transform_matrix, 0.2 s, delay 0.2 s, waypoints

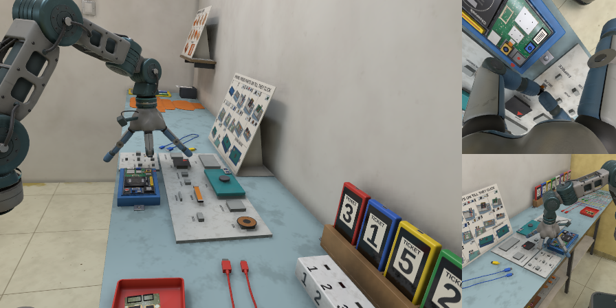R 560 29 40, 5 -7 -100, 36 93 -5, 6, tips 0 -12 127, 120 0 142, 0 13 128, -120 0 142. Camera 178 -834 389, 60 74 -31, 80 -59 11
matrix: -0.932 0.359 0.055 0.560 0.355 0.932 -0.070 0.029 -0.076 -0.046 -0.996 0.040; gripper: 0.006; thumb: 0.000 -0.012 0.127; index: 0.120 0.000 0.142; middle: 0.000 0.013 0.128; ring: -0.120 0.000 0.142

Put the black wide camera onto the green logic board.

matrix: -0.932 0.359 0.046 0.539 0.356 0.932 -0.071 -0.010 -0.068 -0.049 -0.996 0.037; gripper: 0.003; thumb: 0.000 -0.011 0.126; index: 0.121 0.000 0.141; middle: 0.000 0.012 0.126
